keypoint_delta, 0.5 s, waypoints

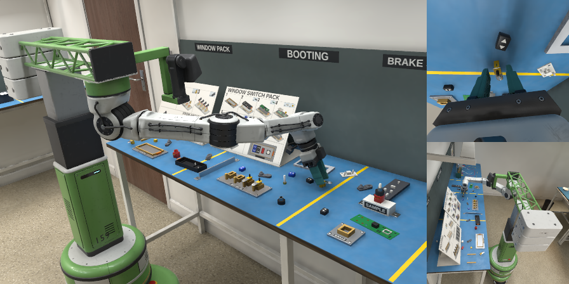R 329 696 1296, 32 93 -20, 54 0 84, 36. Base. Camera 1581, -4 37 93, 100 10 0

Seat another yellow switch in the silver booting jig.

R500501500517500528481500471
